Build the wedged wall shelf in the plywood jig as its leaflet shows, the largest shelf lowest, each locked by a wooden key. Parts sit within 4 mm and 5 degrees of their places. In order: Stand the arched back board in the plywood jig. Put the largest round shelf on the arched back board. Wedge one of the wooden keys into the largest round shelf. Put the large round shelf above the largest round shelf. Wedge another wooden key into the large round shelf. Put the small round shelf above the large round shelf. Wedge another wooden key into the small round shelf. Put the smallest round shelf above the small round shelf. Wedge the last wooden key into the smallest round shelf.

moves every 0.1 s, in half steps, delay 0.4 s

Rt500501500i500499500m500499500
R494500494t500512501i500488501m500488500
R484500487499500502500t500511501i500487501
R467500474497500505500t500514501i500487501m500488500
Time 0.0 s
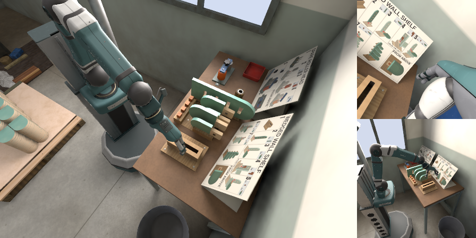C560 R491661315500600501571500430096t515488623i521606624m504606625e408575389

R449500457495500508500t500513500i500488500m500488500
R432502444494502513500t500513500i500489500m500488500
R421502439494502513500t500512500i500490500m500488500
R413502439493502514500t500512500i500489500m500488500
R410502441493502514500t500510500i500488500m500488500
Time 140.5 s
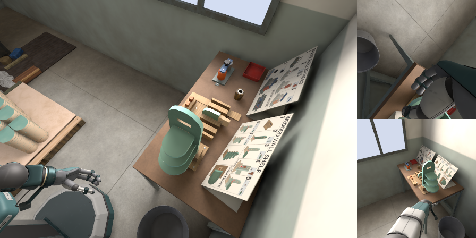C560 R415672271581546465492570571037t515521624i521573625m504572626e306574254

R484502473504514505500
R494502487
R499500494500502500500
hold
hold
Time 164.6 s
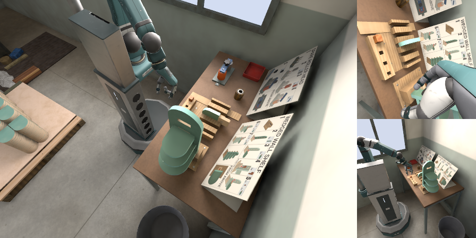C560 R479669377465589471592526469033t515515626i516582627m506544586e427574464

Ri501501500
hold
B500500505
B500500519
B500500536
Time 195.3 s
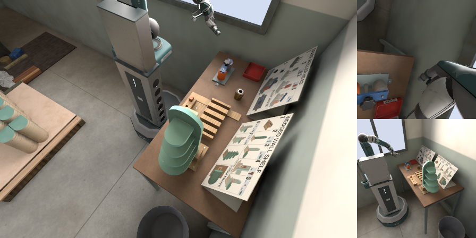C560 R554668487561558446512560579062t516494624i515597626m506544574e445574487

R481514449513536502500t500511500i500489500
R479514448513536502500t500510500i500490500
R480514446513538499500t500509500i500495500
R482512447513538499500t500501500i500495499
R481512449513536499500t501514497i502481496m500500498
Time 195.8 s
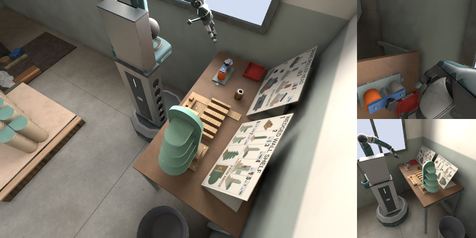C560 R548672475542566438535551578035t515512624i515580626m506544574e444574488

R481514449511536498500t500503499i500495499m499500500
R481514449511536498500t501518496i502484496m500500498
R481514449512536496500t500496501i499509502m500500501
R481514449510536495500
R479514448510536495500
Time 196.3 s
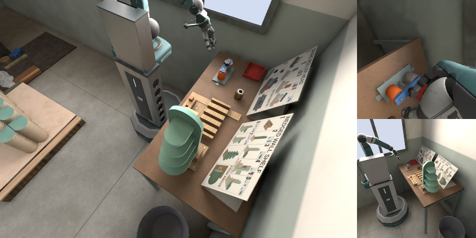C560 R543676464523573436557543570020t515521624i516568625m506544574e444574489

R479512448510536495500
R479512448510536492500
R479512448510536492500
R479512448510536492500
R479514448510536492500
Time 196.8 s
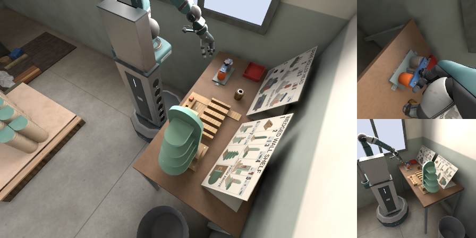C560 R537680451504580440581533549018t515523624i515570626m506544574e447574490

R478514450510536492500
R478514450508536491500
R477512447508536491500
R477514447508536491500
R477514447509536489500
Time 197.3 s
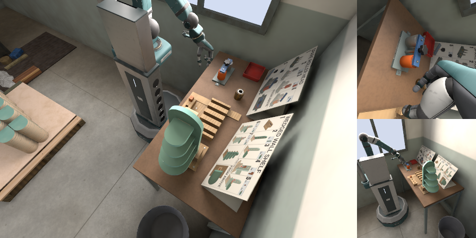C560 R531684439491585448595524522020t515522624i515570626m506544574e451574489

R476514449508536488500
R474512448508536488500
R474512448506536487500
R474514448506534487500
R473518446504534486500
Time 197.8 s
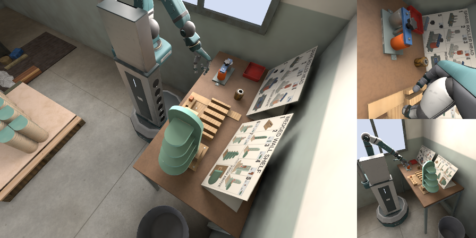C560 R526687426483590461599514491020t515522624i515570626m506544574e456574486

R474522448503532485500
R476540453499526487500
R478556460495516492500
R484556473493508496500
R491540485492502497500
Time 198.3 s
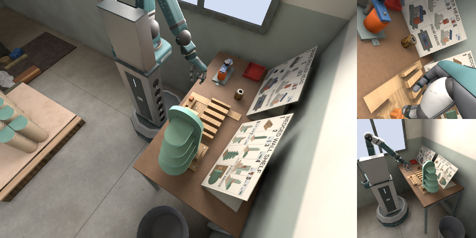C560 R520692414484594472592504461020t515522624i515570626m506544574e461575480

R494520494
hold
hold
hold
hold
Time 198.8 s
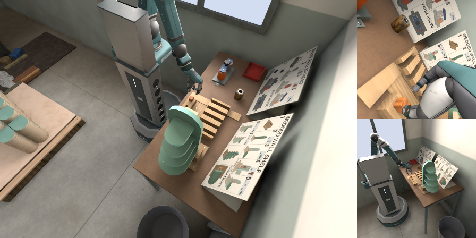C560 R516703407486594470588497452020t515522624i515570626m506544574e469577469

hold
hold
R499500502
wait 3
R501510496500502500500
R500522493
R498530489
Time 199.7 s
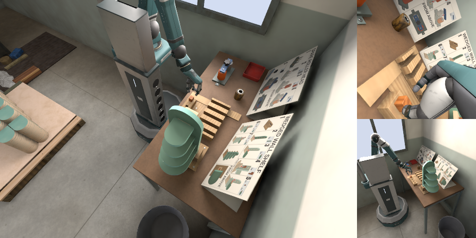C560 R516703407486594469588497452020t515522624i515570626m506544574e469577469

R495532490
R495530490498502499500
R495526492
R498514496500500500500
R498504499
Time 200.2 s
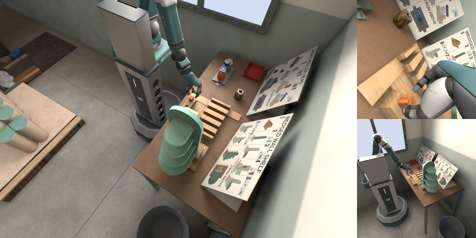C560 R516709405486594469587497451020t515522624i515570626m506544574e473580463

hold
hold
Rt500505500i500495500
R500500500500500500500
Ri500494500
Rt500504500i500494500
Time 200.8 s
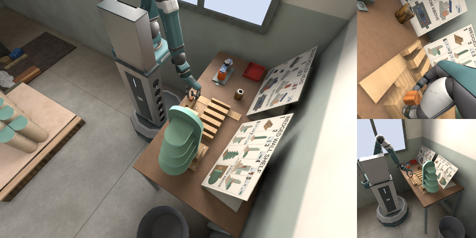C560 R515712404486594469587497450020t515522624i515570626m506544574e475582459

Ri500494500
Rt499503500i500494500
Rt500501500i500496499
Rt500507498i501492497m500500498
Rt501512497i502488496m500500497
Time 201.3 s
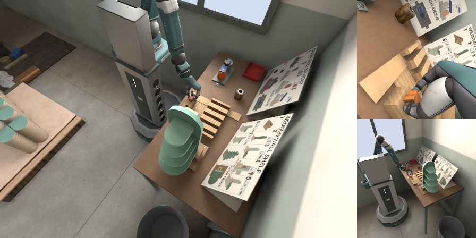C560 R515712404486594469587497450010t516528624i515563626m506544574e475582459

Rt501514496i502488496
Rt501514496i502487496m500500497
Rm500500497
Rm500500497
Rm500500497
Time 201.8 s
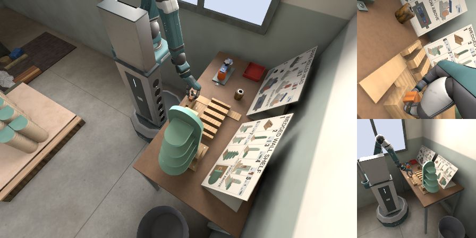C560 R515712404486594469587497450009t515528624i516560625m506544572e475582459

hold
R500498500m500500497
R500488500
R500474500m500500497
R500460500
R500450500
R500434500m500501498
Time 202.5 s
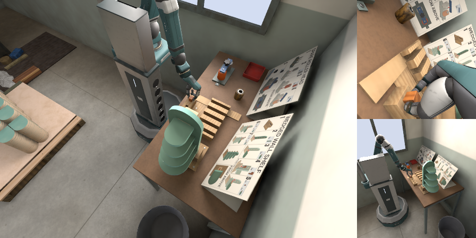C560 R515712404486594469587497450008t515529624i515561626m506544566e474581460

R500418500
R500404500
R500396500
R500390500
R500390500
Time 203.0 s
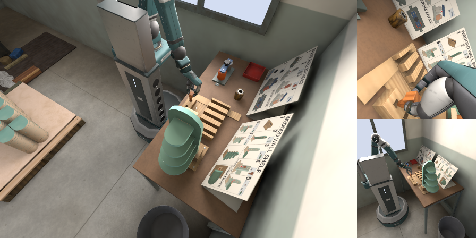C560 R515699404486594469587497450009t515529624i515561626m507545563e464576473

R501390498
R503390495
R513394487
R528400480502498501500
R545410467
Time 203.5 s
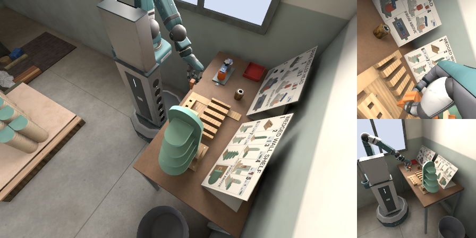C560 R515671404486594469587497450009t515529624i515561626m507545563e450574492

R558420459503498499500
R564426453503498499500
R568428451501498498500
R566432454501498498500
R559438460501498498500
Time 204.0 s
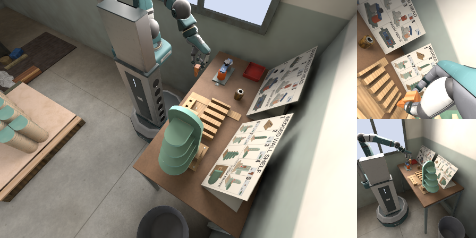C560 R522645399486594470587497452009t515529624i515561626m507545563e450574492

R543454471
R529470481
R513486492
hold
hold
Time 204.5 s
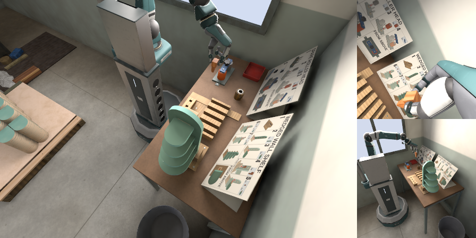C560 R538627387487595472588498453009t515529624i515561626m507545563e461575479

Rt502513497
R502500501500500500500
B497500499
R500500500 B486500498
B471500496
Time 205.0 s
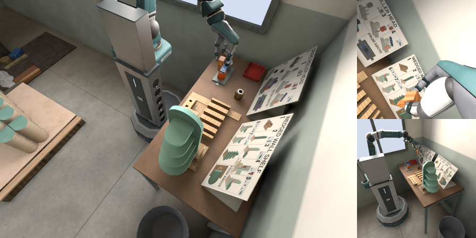C560 R540625385488595471588497453009t515529624i515561626m507545563e462575478

B457500495
B447500493
B441500492
B440501492
B444500493
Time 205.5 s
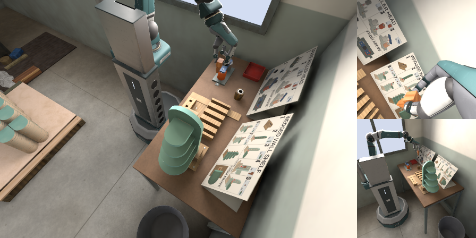C560 R535625378488595471588497453009t516529624i515561626m507545563e456575469

B454500495
B467500496
B482500497
hold
hold
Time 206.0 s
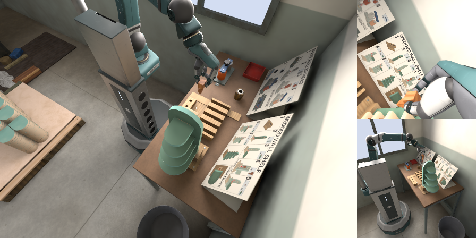C560 R516625352487595472587497451009t516529624i515561626m507545563e440575445

hold
hold
hold
hold
R497504491
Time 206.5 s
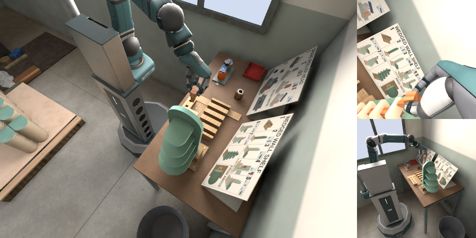C560 R512625346487595472587497450009t516529624i515561626m507545563e437575441

R491508477499502502500
R486512462496504502500
R483516456496504502500
R483518456496504502500
R485520464
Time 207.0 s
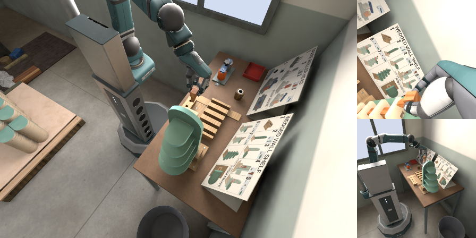C560 R511625345486595472586497450009t516529624i515561626m507545563e438575440

R490522479497502501500
R494522491
R498522496
R498522499
R500522500
